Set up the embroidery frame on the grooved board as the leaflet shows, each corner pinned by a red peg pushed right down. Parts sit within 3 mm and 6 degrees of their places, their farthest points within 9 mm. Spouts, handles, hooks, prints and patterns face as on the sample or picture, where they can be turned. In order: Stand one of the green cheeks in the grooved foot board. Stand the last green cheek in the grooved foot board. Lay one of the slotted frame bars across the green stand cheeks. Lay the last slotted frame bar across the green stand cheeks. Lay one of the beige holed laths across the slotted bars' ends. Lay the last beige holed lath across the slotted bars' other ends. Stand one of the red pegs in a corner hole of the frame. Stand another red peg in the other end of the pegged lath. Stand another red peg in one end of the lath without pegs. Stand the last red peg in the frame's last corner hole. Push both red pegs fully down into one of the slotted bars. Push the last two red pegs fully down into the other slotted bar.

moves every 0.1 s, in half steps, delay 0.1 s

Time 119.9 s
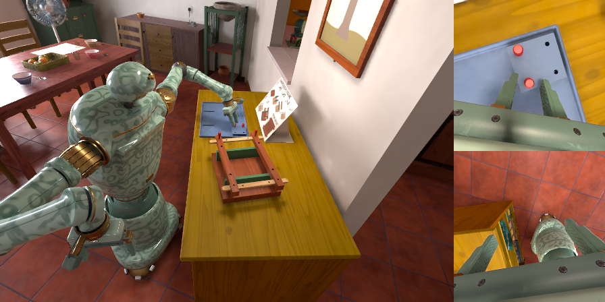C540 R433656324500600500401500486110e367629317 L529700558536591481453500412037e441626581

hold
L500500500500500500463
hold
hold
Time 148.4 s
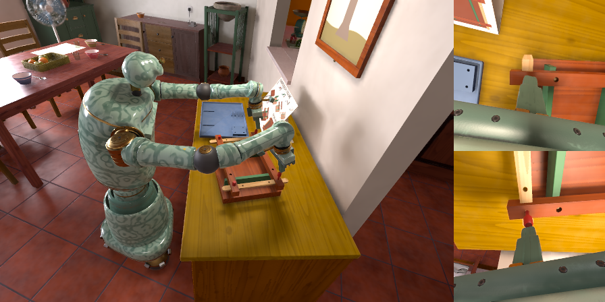C540 R572668423524597509463501593000e494625388 L554668502524597500504499400000e481636537

R502516501 L502514501
R502520501499500502500 L502518501500498503500
R504526501 L504524501
R506528499500500503500 L506526499500500503500
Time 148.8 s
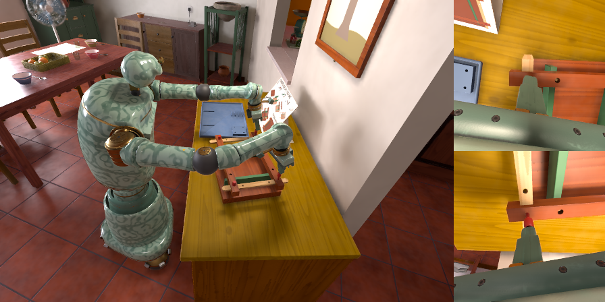C540 R572670423523597509463501593000e494626389 L554670502523597500505499400000e481637536

R504526501 L503526500
R502526501 L503524500
R500526500499500502500 L502524501
R501526498 L502524501
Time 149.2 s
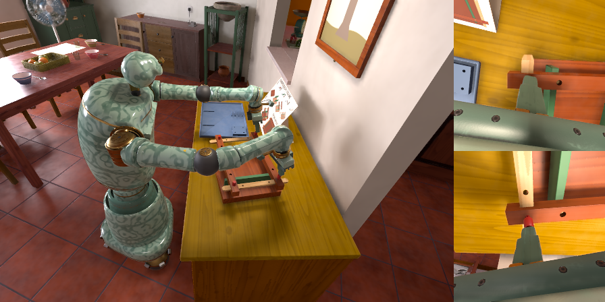C540 R572673423523597509463501593000e495627390 L555673502523597501504500400000e481638536

R503526500 L502524501
R503528500 L503524500
R504532501 L503528500
R506538502 L506534499500500503500
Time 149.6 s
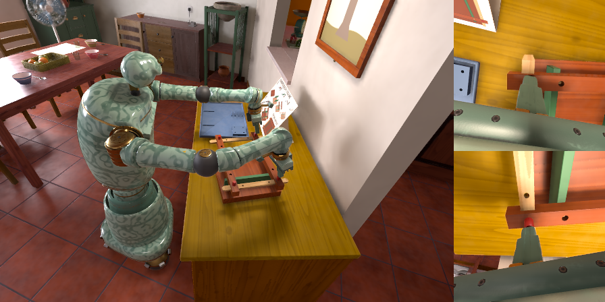C540 R572674423523597508463501593000e494628389 L554674503524597501504499400000e481639536

R506544502499500504500 L508540499
R509548502 L508546499
R509550502
hold
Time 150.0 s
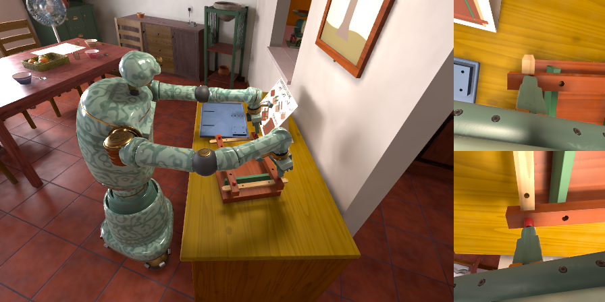C540 R572674423524597508463501593000e495628390 L554674503524597501504500400000e481639535

hold
R509556502499500507500 L508552499500500510500
R509560502 L508556499497500513500
R509562502 L507558501499500512500
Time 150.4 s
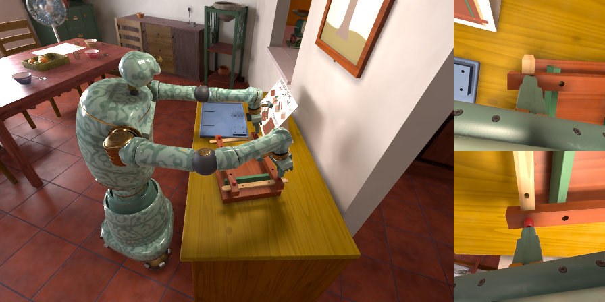C540 R572674423523597508463501593000e495628391 L554674503522598500504500400000e481638533

hold
hold
R507548501 L508544499
R507530501 L506528499
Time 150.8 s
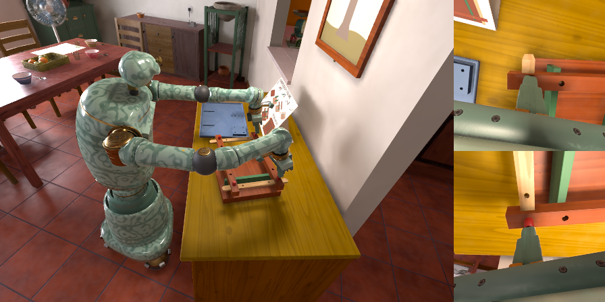C540 R572674423523597508463501593000e495628391 L554674503521598500504500400000e481638533

R504498501500500503500 L506494499
R502462501500500500510 L500458500500500503510
R490424503501500496506 L490424497500500500508
R469404504499500494540 L468406492498500499540
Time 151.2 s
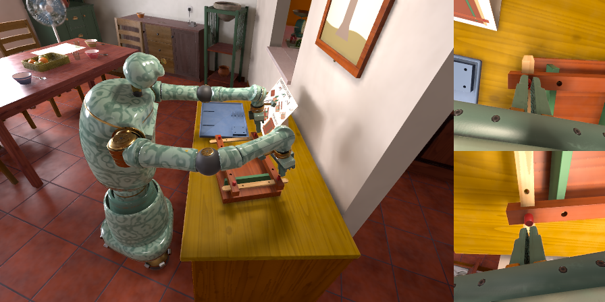C540 R572667424522597508463501593002e494624389 L555666502518598501504500400006e481633532

R443420508500500497540 L441422487498500499540
R422444515500500500540 L422444482500500500540
R407458518500500500540 L411460481502500501540
R408464517500500500540 L411464481500500503540
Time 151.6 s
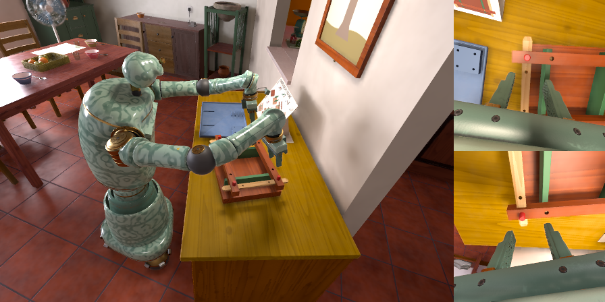C540 R558653426525597508463502593078e489616378 L540652499520598500504500400076e480629543

R429476513500500503532 L430478486500500503534
R457488509500500503500 L458488492
R481496505 L481498495
hold
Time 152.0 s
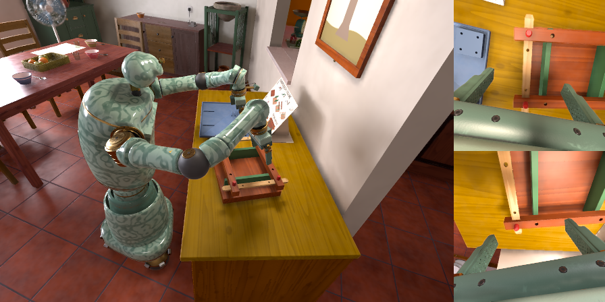C540 R547649428524597508463502593110e486614374 L530649497519598501504500400110e478625548

L497502498499500502500
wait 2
L499502502
hold
R500504500
